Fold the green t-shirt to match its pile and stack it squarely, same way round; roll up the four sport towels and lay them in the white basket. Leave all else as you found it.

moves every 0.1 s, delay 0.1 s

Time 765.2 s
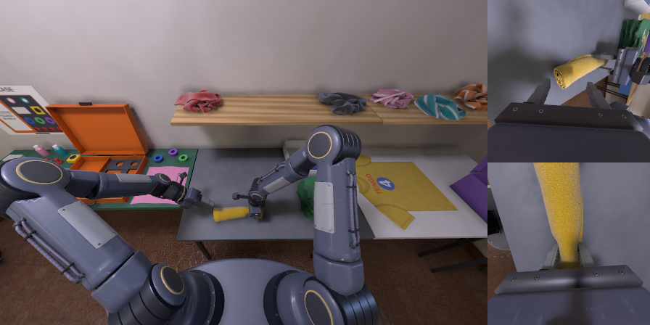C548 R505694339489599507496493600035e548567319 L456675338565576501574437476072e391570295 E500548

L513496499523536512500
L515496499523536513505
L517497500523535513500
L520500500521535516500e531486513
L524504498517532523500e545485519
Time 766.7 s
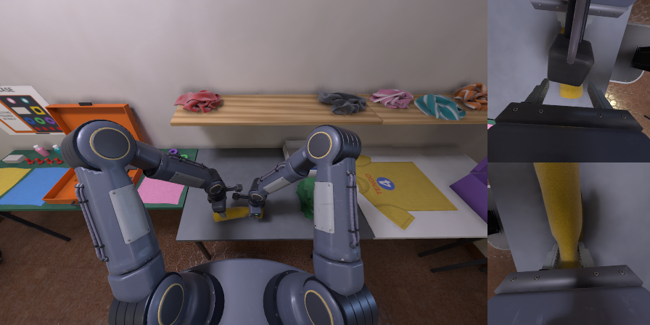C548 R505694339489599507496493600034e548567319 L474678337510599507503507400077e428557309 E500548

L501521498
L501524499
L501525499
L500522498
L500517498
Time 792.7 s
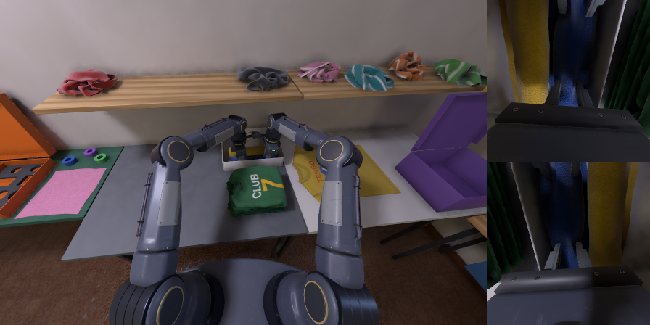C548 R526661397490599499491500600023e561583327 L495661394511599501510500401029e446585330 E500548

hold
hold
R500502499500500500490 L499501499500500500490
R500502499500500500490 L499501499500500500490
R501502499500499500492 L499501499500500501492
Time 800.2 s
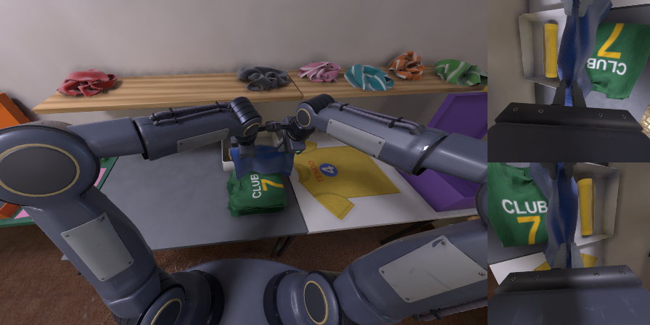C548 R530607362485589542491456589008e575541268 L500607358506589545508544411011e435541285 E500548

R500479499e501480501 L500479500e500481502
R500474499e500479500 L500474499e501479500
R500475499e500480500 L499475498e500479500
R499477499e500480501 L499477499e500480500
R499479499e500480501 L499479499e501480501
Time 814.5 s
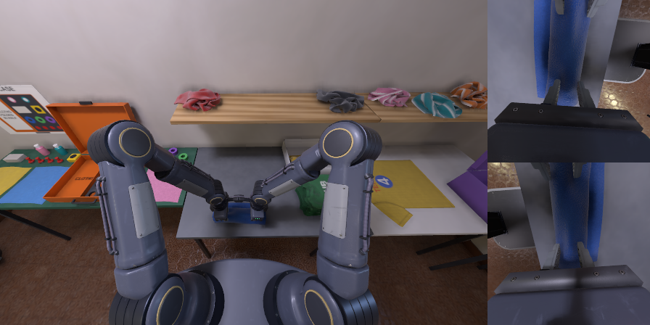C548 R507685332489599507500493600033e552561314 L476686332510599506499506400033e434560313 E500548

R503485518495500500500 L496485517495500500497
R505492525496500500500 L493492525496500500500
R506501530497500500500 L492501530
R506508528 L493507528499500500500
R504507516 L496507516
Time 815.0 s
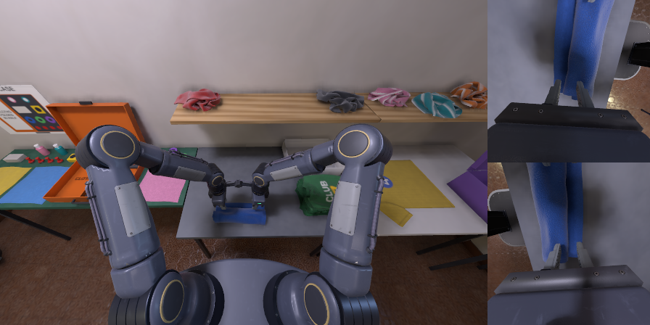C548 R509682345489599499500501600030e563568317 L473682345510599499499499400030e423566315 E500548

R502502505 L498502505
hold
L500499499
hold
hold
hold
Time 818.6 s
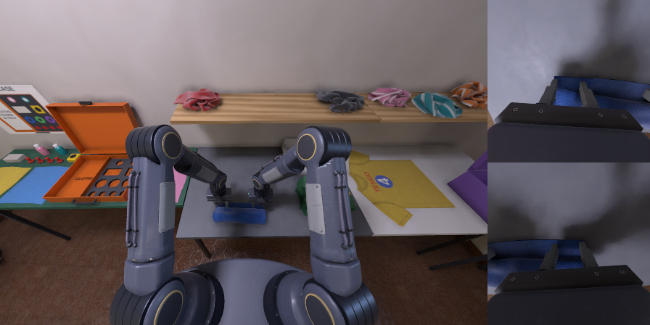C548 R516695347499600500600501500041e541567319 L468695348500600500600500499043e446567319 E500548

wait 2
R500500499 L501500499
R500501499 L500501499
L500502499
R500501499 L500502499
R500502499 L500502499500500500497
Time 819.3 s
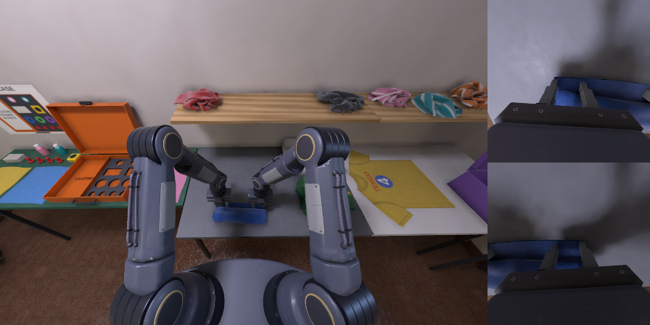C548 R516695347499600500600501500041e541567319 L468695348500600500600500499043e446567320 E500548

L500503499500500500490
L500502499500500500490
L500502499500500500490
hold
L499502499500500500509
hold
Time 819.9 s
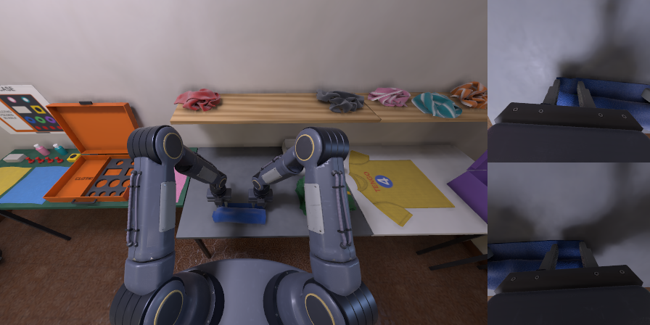C548 R515696347499600500600501500041e541568319 L468695349501600500600499499034e446567320 E500548

hold
hold
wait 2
R500500499500500500494 L500502498500500500493
R499501499 L501502498
R498501499500500500490 L502502498500500501490
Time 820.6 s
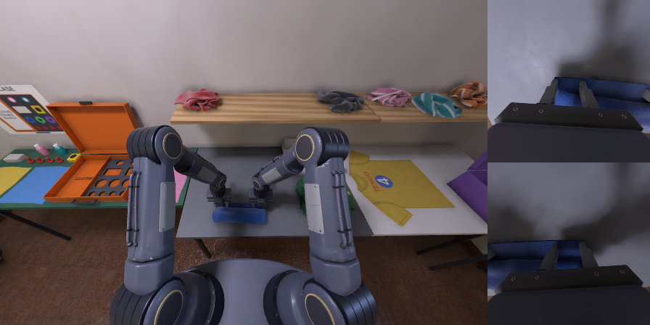C548 R515696347499600500600501500041e541568319 L469695349501600500600499499043e446567320 E500548

R497501499500500500490 L503502498500500501490
R497501499500500500490 L503502499500500500490
R497501499500500500490 L502501499500500500490
R497501499500500500490 L503502499500500500490
R498501499500500500491 L503502499500500500490
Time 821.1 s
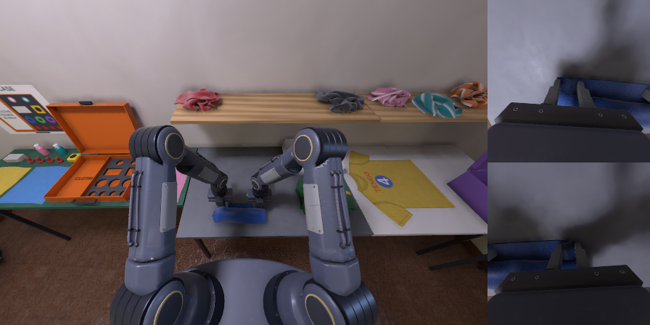C548 R514696347500600500600500500022e540568319 L470695349500600500600500499023e447567320 E500548

R497501499500500500490 L502501499500500500490
R498501499500500500494 L503501499500500500490
R498501499500500500494 L503502499500500500490
R498501499 L503502499
R498502499 L503501499
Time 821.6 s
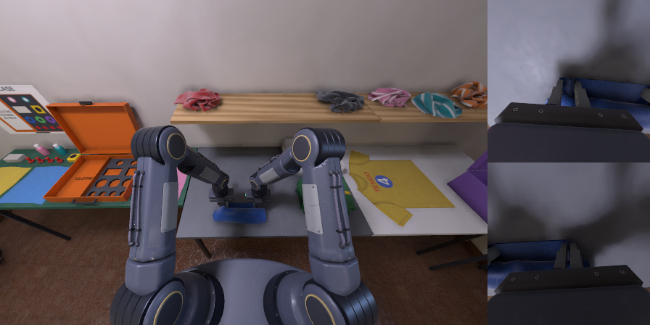C548 R512696348499600500600501500006e539568319 L471695349501600500600499499014e448567320 E500548

L500501499500500501493
R500501499 L500502499500500500493
R500501499500500500490
hold
hold
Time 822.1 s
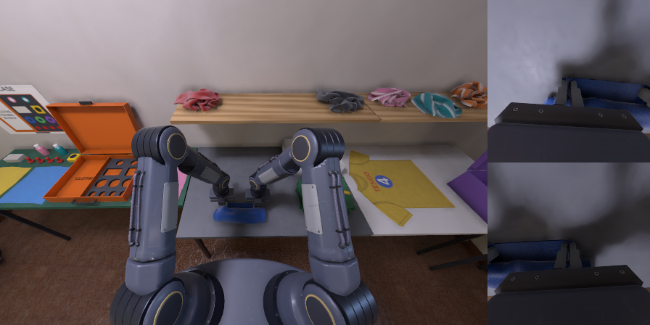C548 R512696348499600500600501500004e539568319 L472695349501600500600499499006e448567320 E500548

L500499499500500500490
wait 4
L500499499
hold
hold
hold
L500500500500500500509
hold
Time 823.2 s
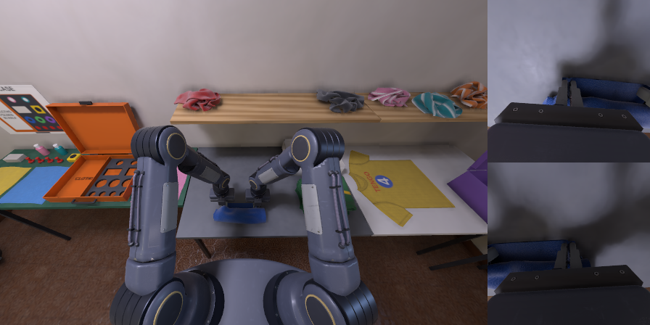C548 R512696347499600500600501500004e538568319 L472695348501600500600499500005e448567320 E500548

L500500499
L500500499500500500490
hold
hold
hold
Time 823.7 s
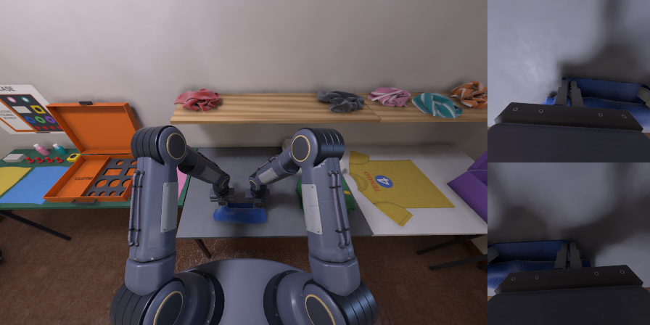C548 R512696347499600500600501500004e538568319 L472695348501600500600499500005e448567320 E500548

hold
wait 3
R500494504503501500500 L498495504503501501500
R500486510505502500500 L497488510505501501500
R499476516508502499500 L498478515508501501500
R499468519510502499500 L499470518510501501500
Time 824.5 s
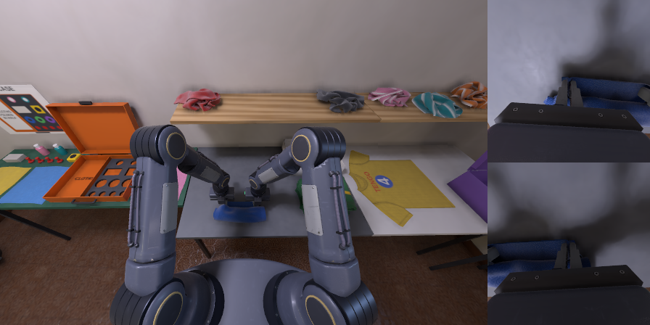C548 R512692350499600505600501498004e537564316 L472692351501600505600499499005e448563317 E500548

R500464519511501499500 L499464518511501501500
R501463517511500500500 L499463518512501501500
R500461516511500500500 L499461517512500501500
R500461514511500499500 L500461514511500500500
R500460512512500499500 L500460511511500500500
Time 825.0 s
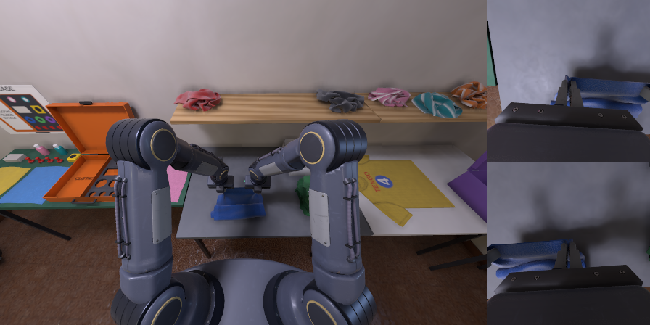C548 R512674360500597523600501498004e537554306 L471674361500597524600501497005e449553307 E500548

R500461508512500500500 L499461508511500500500
R500460504511501500500 L500460504511500500500
R500460500510501499500 L500459501510500500500
R501459498509500499500 L500459499510500500500
R501459497509500500500 L500459497509500500500
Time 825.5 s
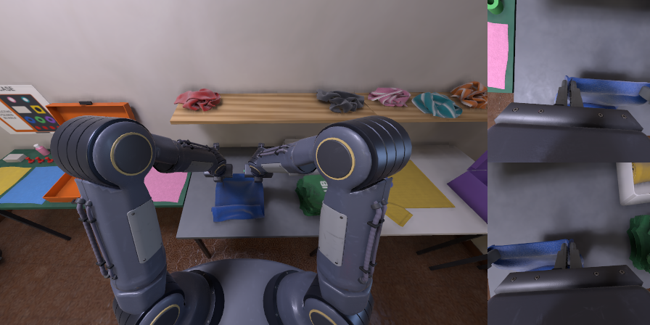C548 R511650364501590544600500497004e538542286 L471650365501590544600500497005e447541287 E500548

R501459497509500500500 L501460496509500501500
R500460495509500500500 L501460495509500501500
R500461494509500500500 L501460494509500500500
R500459494510500499500 L500459494509500500500
R501459492508501499500 L500459493508500500500
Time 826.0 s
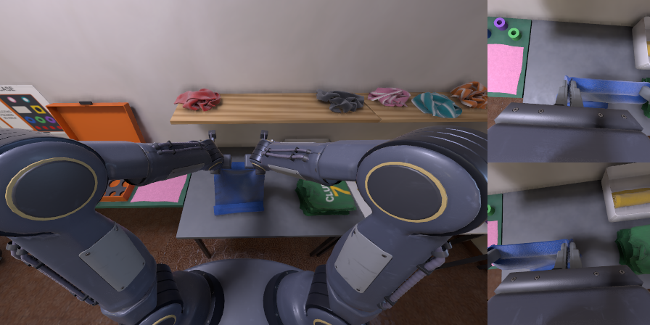C548 R512628362501581559600500498004e545536270 L472628363501581559600501497004e439536270 E500548

R501462491505501500500 L501462491506500500500
R500461490505500500500 L501461489505500500500
R500462487505500500500 L501462487505500500500
R501462485505500500500 L501462485505500500500
R501463484504500500500 L501463484504500500500
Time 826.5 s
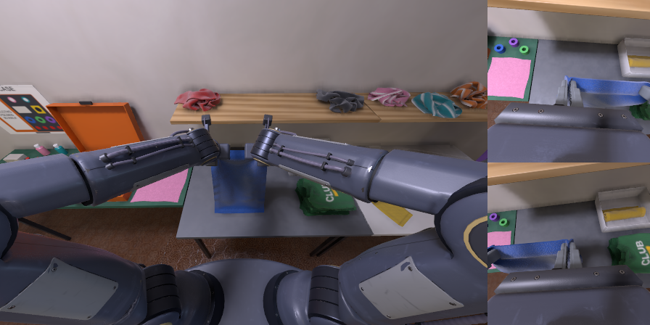C548 R512607356502574567600500497004e558535259 L472607357501574567600501497004e426536258 E500548

R500470487504500500500 L501470487503500500500
R500478490 L500479490503500500500
R500490494 L500489495
R500497498501500500500
L501499499
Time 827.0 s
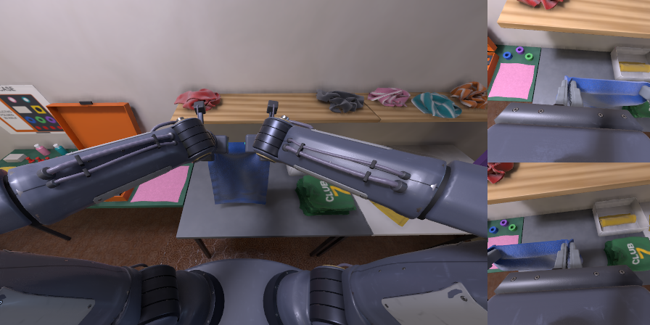C548 R512595352502571571600500498004e565536256 L472596353501571571600500498004e419538255 E500548

hold
hold
hold
hold
hold
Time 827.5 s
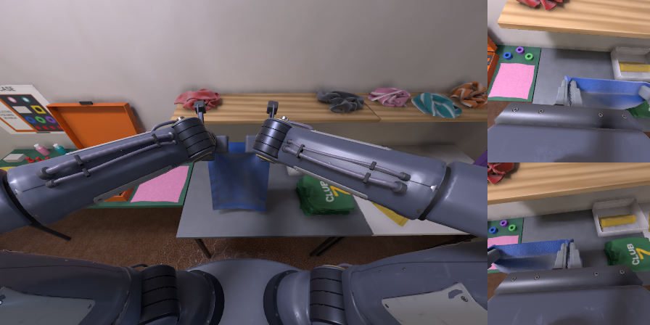C548 R512596352502570571600500498004e565536256 L472596353501571571600500498004e419538255 E500548

hold
hold
hold
hold
hold
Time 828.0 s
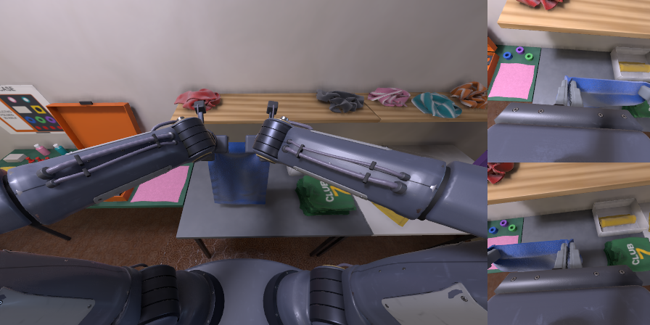C548 R512596352502570571600500498004e564536256 L472596353501571571600500498004e419538255 E500548

hold
hold
hold
hold
hold
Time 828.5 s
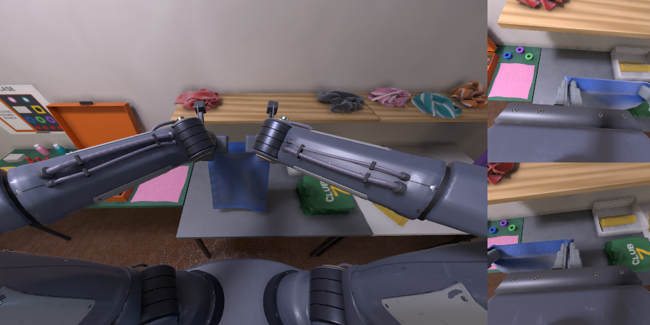C548 R512596352502570571600500498004e564536256 L472596353501571571600500498004e419538255 E500548

hold
hold
hold
hold
hold
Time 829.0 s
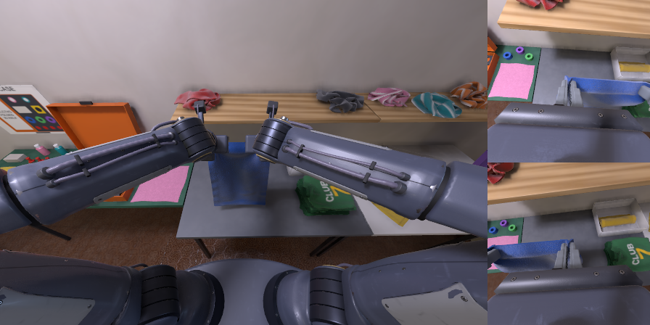C548 R512596352502570571600500498004e564536256 L472596353501571571600500498004e419538255 E500548

hold
hold
hold
hold
hold
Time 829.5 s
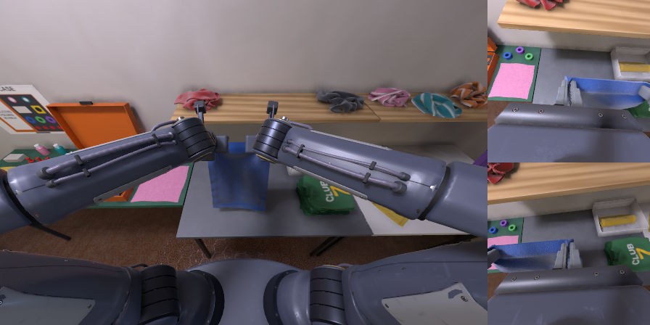C548 R512596352502570571600500498004e564536256 L472596353501571571600500498004e419538255 E500548

hold
hold
hold
hold
hold
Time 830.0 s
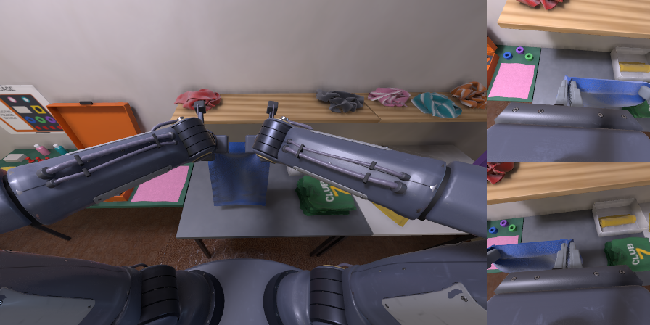C548 R512596352502570571600500498004e564536256 L472596353501571571600500498004e419538255 E500548

hold
hold
hold
hold
hold
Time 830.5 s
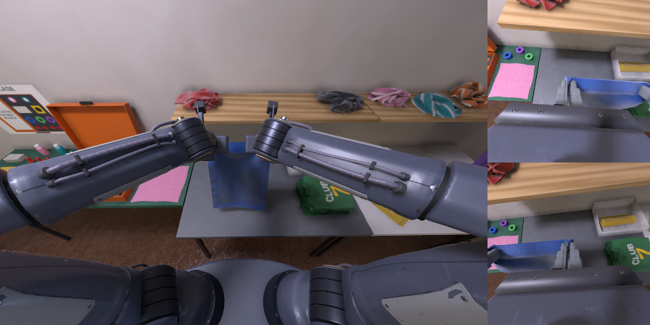C548 R512596352502570571600500498004e564536256 L472596353501571571600500498004e419538255 E500548

hold
hold
hold
R500506503 L500506503
R500514508 L499514509
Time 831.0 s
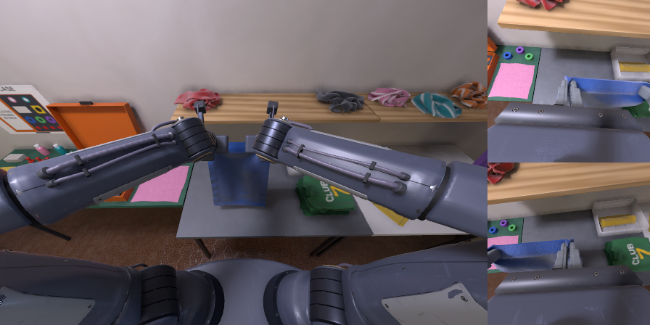C548 R512596352502570571600500498004e564536256 L472596353501571571600500498004e419538255 E500548

R500522515 L498522515
R499527519 L498527519
R499530521 L499530521
R500530522 L499530522
R500530522 L499530522
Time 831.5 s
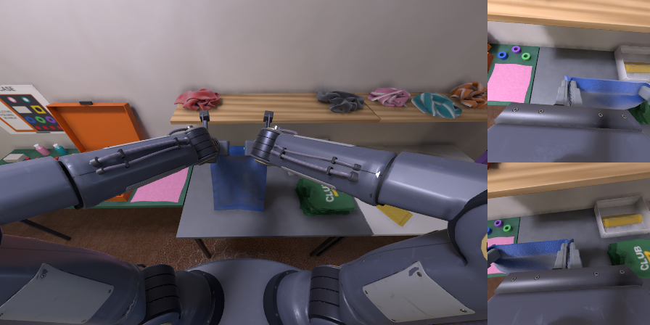C548 R512608360502570571600500498004e554535262 L472608361501571571600501498004e429536261 E500548

R499529522 L499528522
R499530522 L499529523
R499529523 L499529523
R500528523499500501500 L499529522
R500529523 L499529523500500500500
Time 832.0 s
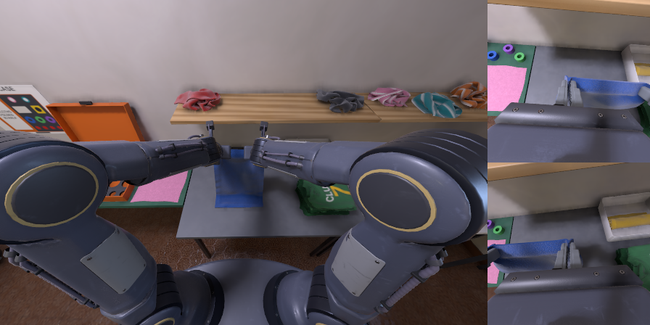C548 R511625373502570571600500498004e538537274 L471625374501571571600500497004e445537275 E500548

R500529523 L499529523
R499528523500500500500 L499528523499500500500
R499528523 L498528523
R500529524 L499529524
R500529523499500500500 L499528523500500500500
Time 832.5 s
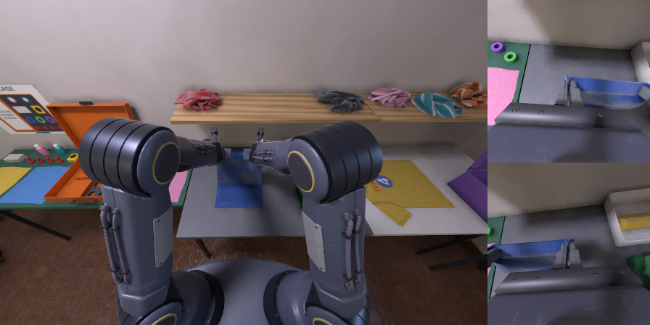C548 R511643388501572570600500498004e522548292 L471643389502572570600500497004e464547294 E500548

R499528522 L499528523499500500500
R500528523499500500500 L499528523
R499529523499500500500 L499529523499500500500
R500529523499500500500 L499529523
R500528523499500500500 L499529523499500500500
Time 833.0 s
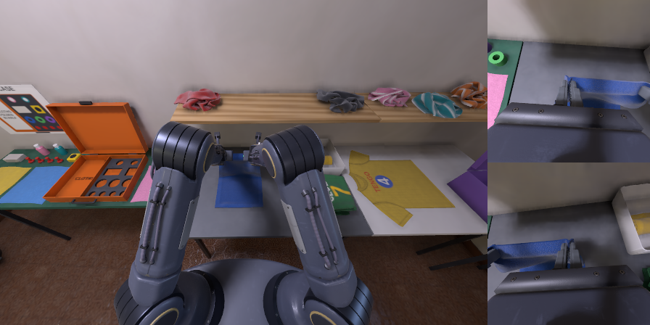C548 R510659401502573568600500498004e518562307 L470659402502573568600500498004e469560309 E500548

R500528524499500500500 L499528524499500500500
R499528524498500500500 L499527524498500500500
R499529524497500500500 L499528524497500500500
R499527524497500500500 L499527524497500501500
R499527524496500500500 L499527524496500500500
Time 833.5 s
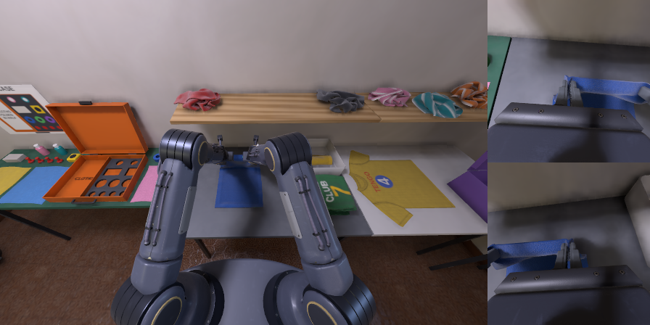C548 R510676414502576565600499498004e526578323 L470676415501576565600500498004e456577325 E500548

R499526524496500501500 L499526524496501500500
R499526526495500501500 L499526525495501500500
R500525525493500500500 L499525525493500500500
R501519520493500500500 L499519521493500500500
R501512514495500501500 L499513514495500500500
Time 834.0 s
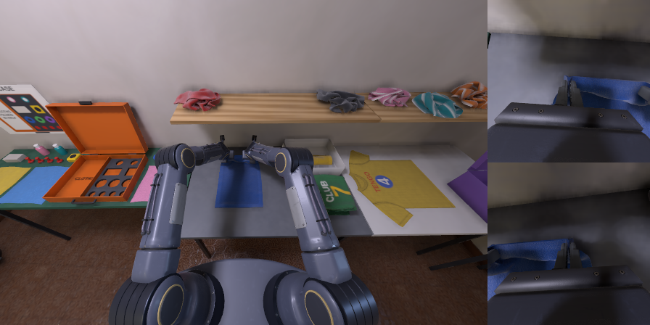C548 R510690428502583556600500498004e536603334 L470690429501583556600500498004e444601335 E500548

R501505507 L499505506
hold
L500498499
hold
hold
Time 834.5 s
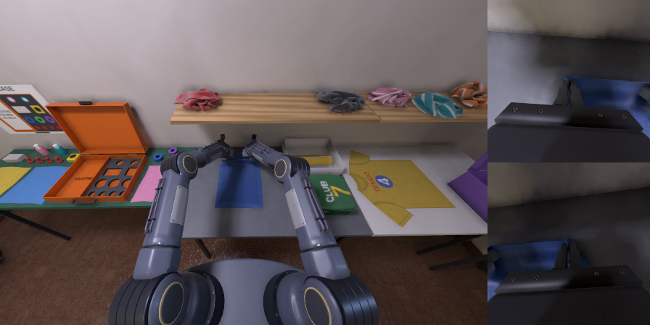C548 R510693431501585553600500498004e536607335 L470693432501585553600500497005e444606336 E500548

R500499499500500499510 L500499499499500500510
R500499499500500499517 L500499499499500500517
hold
R500499498500500500525 L500499498500500501525
L500498498
